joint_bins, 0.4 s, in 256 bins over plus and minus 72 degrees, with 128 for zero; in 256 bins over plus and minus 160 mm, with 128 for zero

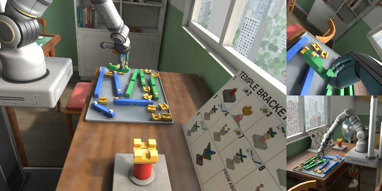R joints 15 35 42 119 36 14 -90, 400 242 98, -1 1 -100, 29 96 1, 13, tips 13 27 104, 20 53 105, 5 53 105. Torso joints 588. Base. Camera 398 -684 493, 11 85 -51, 99 -7 10

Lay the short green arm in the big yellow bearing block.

165 115 138 141 137 134 120 1 128 128 128 128 128 128 128 128 128 128 128 128 128
